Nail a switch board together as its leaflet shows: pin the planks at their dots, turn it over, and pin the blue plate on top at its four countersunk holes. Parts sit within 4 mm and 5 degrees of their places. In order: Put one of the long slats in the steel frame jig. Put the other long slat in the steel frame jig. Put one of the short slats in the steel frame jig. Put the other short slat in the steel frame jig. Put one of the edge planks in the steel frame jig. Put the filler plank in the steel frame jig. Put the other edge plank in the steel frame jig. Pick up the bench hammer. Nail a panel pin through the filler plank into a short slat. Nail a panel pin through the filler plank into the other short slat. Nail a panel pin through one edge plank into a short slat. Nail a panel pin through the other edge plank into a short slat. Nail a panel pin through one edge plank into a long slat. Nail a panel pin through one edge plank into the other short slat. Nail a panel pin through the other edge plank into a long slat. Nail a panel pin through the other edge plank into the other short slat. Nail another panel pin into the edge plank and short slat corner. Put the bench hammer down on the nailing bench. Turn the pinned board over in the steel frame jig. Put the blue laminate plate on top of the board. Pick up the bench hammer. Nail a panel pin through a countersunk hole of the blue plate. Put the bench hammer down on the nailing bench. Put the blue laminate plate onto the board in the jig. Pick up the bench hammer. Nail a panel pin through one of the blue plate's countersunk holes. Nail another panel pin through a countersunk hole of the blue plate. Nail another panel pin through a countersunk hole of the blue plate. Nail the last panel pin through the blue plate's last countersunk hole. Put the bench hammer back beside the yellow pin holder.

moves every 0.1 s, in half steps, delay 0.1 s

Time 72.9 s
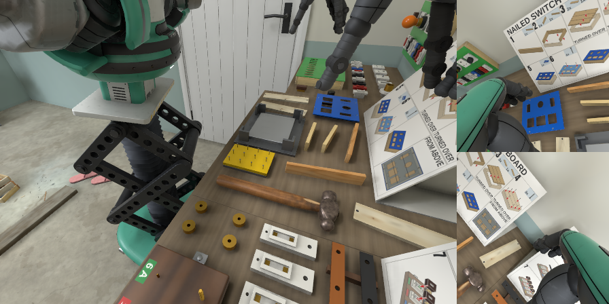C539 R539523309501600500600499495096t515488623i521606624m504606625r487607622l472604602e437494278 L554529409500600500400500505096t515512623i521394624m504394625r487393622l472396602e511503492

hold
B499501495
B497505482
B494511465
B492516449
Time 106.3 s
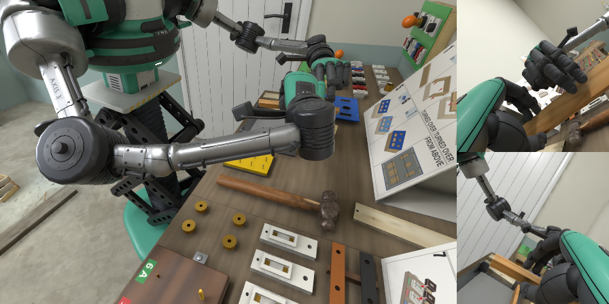C539 R529558364505571571520430569016t515531624i524562625m506563625r490540566l479539559e444553315 L550560364496571429518570569025t515473624i524433625m506433625r490457556l478458551e519548486

Rt500504500i500495500m500496500
Rt500504500i500495500m500496500
Rt499500500i500499500m500496500
Rm500495500
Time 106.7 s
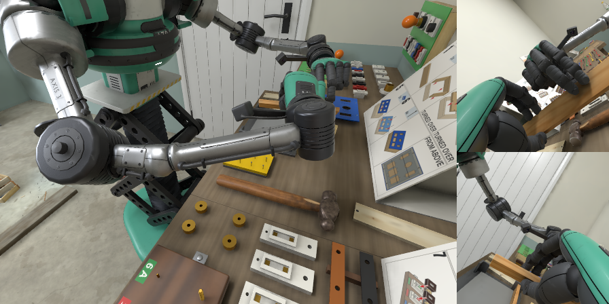C539 R529558364505571571520430569008t515535625i524557626m506558625r490540566l479539559e444553315 L550560364496571429518570569025t515473624i524433625m506433625r490457556l478458551e519548486

Rt500503499i500497499m501500500
Rt501512496i499494498m500498498r500500499
Rt502520493i498491497m500494496r500500497l500500497
Rt502524491i497488496m499491495
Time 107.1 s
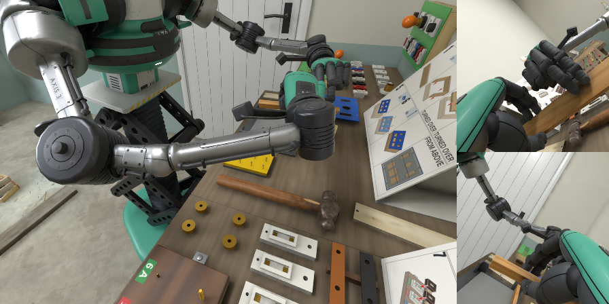C539 R529558364505571571520430569006t515535624i524556626m506557625r490540566l479539559e444553315 L550560364496571429518570569025t515473624i524433625m506433625r490457556l478458551e519548486

Rr500500497l501500497
Rt502522492i497488495r500500497l501501498
Rr500500497l501501498
Rr500500497l500500498
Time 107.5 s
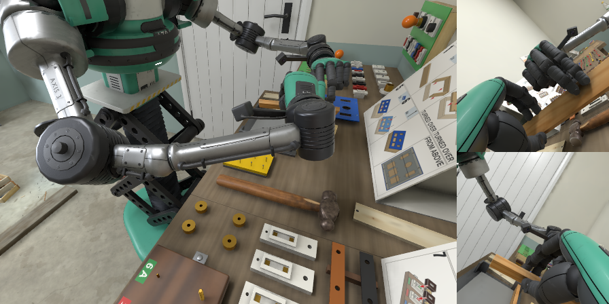C539 R529558364505571571520430568004t515536624i523556626m506556625r490540562l479540555e444553315 L550560364496571429518570569025t515473624i524433625m506433625r490457556l478458551e519548486

Rt503521492r500500497l500500498
hold
Rr500501498l500501498 Lt501485496i499507498m500508497
Lt500495499i500503499m500503499
Lt500501500i500499500m500499500
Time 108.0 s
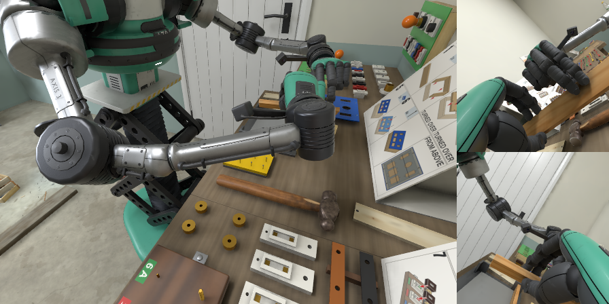C539 R529558364505571571520430568004t515537624i523556626m506556625r490540558l479540553e444553315 L550560364496571429518570569025t515473624i524433625m506433625r490457556l478458551e519548486

Rr500501499l500501499 Lt500501500
Lt500501500i500498500m500498500
Lt500502500i500497500m500498500
Rr499501499 Lt500506500i500494500m500494500r500501501l500501501
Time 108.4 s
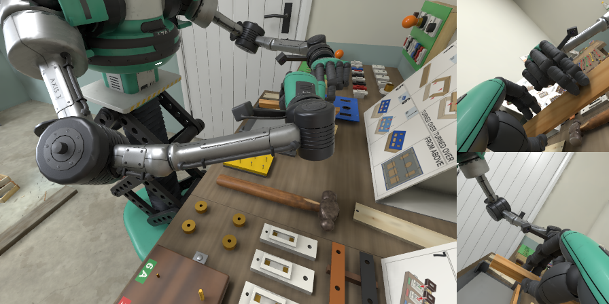C539 R529558364505571571520430569004t515537624i523556626m506556625r490541557l478542551e444553315 L550560364496571429518570569029t515475625i524431625m506431626r490457556l478458551e519548486

Lt500511500i500490500m500490500r500502504
Lt500509500i500492500l501502505
Lr500501507l501501504
hold
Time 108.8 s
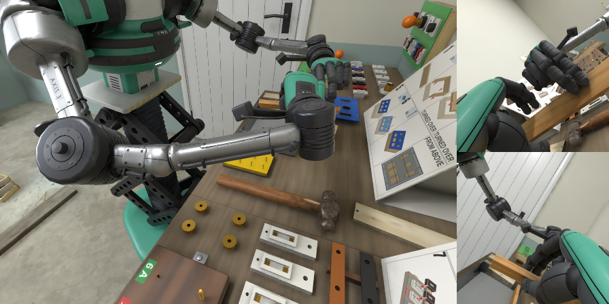C539 R529558364505571571520430569004t515537624i523556626m506556625r490542556l478542551e444553315 L550560364496571429518570569049t515485625i524421625m506421626r490459560l478460554e519548486

Lr500500504l501501503
Lr500500502
Lr500500502l500501503
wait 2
L500496504
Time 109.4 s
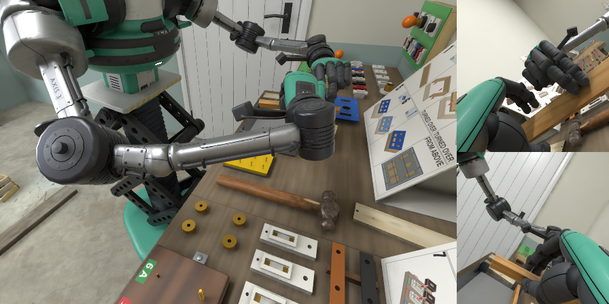C539 R529558364505571571520430569004t515537624i523556626m506556625r490542556l478542551e444553315 L550560364496571429518570569050t515486624i524421625m506421626r490460566l479461559e519548486

L501482518
L504468537500498500500
L507466553507488503500
L513472560514478508500
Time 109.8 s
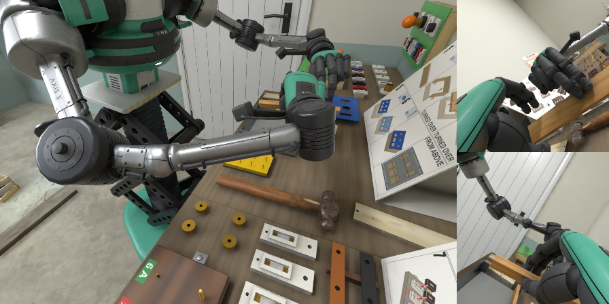C539 R529558364505571571520430568004t515537624i523556626m506556625r490542556l478542551e444553315 L551556368497571430517570570050t515486624i524421625m506421626r490459566l479461559e518546490

L516484557519472511500
R499500502497502501500 L519494552521470511500e500428559
R498502505497506503500 L518500549523468512500e500426550
R494504513497514507500 L519500547523468512500e499430543
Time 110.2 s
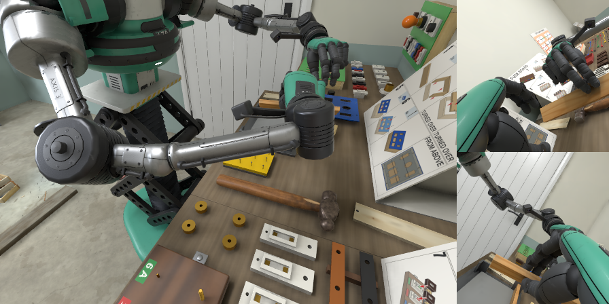C539 R530558365505571570521431569004t515537624i523556626m506556625r490542556l478542551e444553315 L554554380505580440498560580050t515486624i524421625m506421626r490459566l479461559e518535503

R492508523495522511500 L517500547523470512500
R491508531492530514500e452500479 L519500547523470512500
R490510533491534516500e449494476 L519500547525468513500
R489510535493534516500e451490477 L519500547523466512500
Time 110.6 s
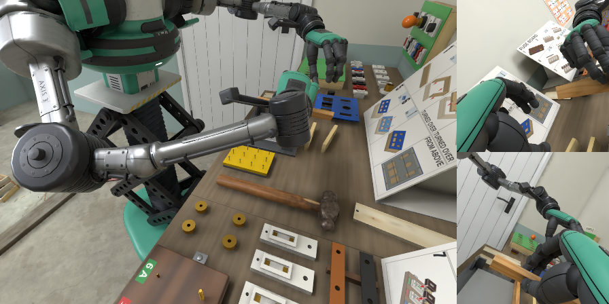C539 R528560369510575565538436567004t515537624i523556626m506556625r490542556l478542551e437554313 L558554390509589455475546586050t515486624i524421625m506421626r490459566l479461559e517523510

R489512535494534515500 L519502547523468512500
R491510535492534514500 L521500546523468512500
R489512535491534516500 L519502546522468514500
R489510535493534516500 L519500546523468512500
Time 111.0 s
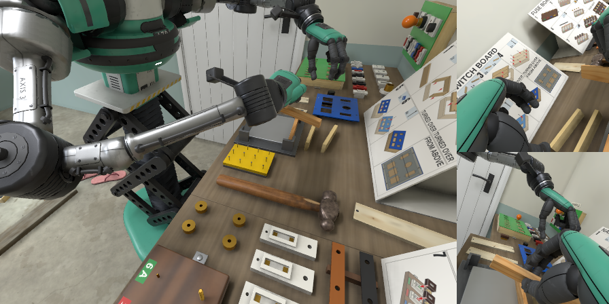C539 R527563376516580558560445559004t515537624i523556626m506556625r490542556l478542551e429551308 L562555401509596472453529583050t515486624i524421625m506421626r490459566l479461559e516518513

R489510535493534516500 L520500548523468512500
R491510535491534516500 L519500546523470512500
R491510535491534516500 L518500543523472512500
R491510535491534516500 L518502538522474510500
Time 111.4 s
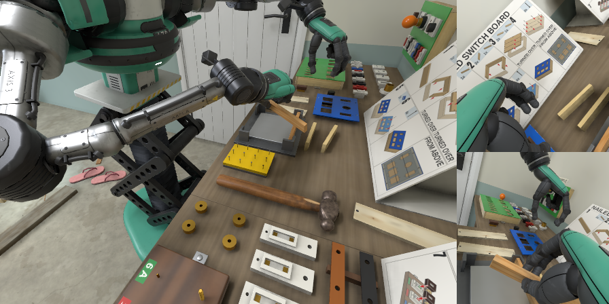C539 R525565383519585549578456545004t515537624i523556626m506556625r490542556l478542551e426546305 L566555411505599489434512574050t515486624i524421625m506421626r490459566l479461559e516516513

R491510535493534516500 L515502531516478507500
R493510536491536516500 L508502521511486505500
R494510534491536516500 L503500512505492502500
R494510534491536516500
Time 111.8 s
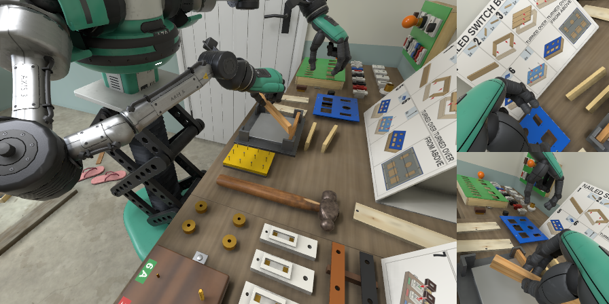C539 R523568390520590539591468527004t515537624i523556626m506556625r490542556l478542551e429550308 L569556417501600499424501565050t515486624i524421625m506421626r490459566l479461559e517515512

R494510534491534516500 L500498500502500501500
R493510536491534516500e549530548
R494510534491534516500e555526550
R494510534490534518500e556524557
